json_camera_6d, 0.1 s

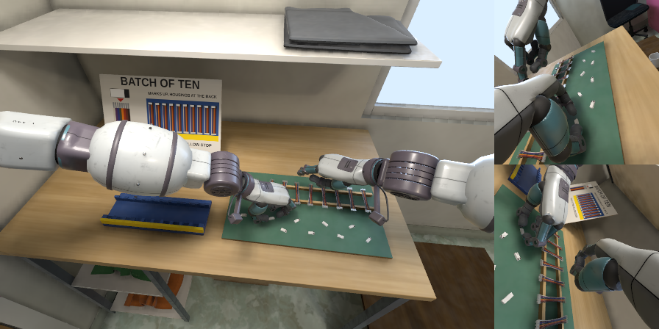R 235 50 702, 10 33 94, -80 -53 27, 0, tips 45 96 117, 41 136 150, 7 49 80. L 74 157 710, 6 67 74, -96 25 -15, 10, tips 24 -37 133, 26 -80 135, 9 -55 93. Base. Head 0 46. Camera 631, 0 -70 -72
{"right": {"position": [0.235, 0.050, 0.702], "rotation": [-0.591, 0.778, -0.214, -0.800, -0.534, 0.273], "gripper": 0.000, "thumb": [0.045, 0.096, 0.117], "index": [0.041, 0.136, 0.150], "middle": [0.007, 0.049, 0.080]}, "left": {"position": [0.074, 0.157, 0.710], "rotation": [0.286, 0.695, -0.659, -0.956, 0.252, -0.149], "gripper": 0.010, "thumb": [0.024, -0.037, 0.133], "index": [0.026, -0.080, 0.135], "middle": [0.009, -0.055, 0.093]}, "base": [0.000, 0.000, 0.000], "head": [-0.001, 0.798]}

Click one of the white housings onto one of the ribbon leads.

{"right": {"position": [0.234, 0.050, 0.701], "rotation": [-0.591, 0.778, -0.213, -0.801, -0.533, 0.273], "gripper": 0.000, "thumb": [0.045, 0.096, 0.117], "index": [0.041, 0.136, 0.150], "middle": [0.007, 0.049, 0.080]}, "left": {"position": [0.074, 0.161, 0.714], "rotation": [0.287, 0.696, -0.658, -0.956, 0.255, -0.148], "gripper": 0.010, "thumb": [0.024, -0.038, 0.133], "index": [0.026, -0.079, 0.135], "middle": [0.009, -0.054, 0.093]}, "base": [0.000, 0.000, 0.000], "head": [-0.001, 0.798]}
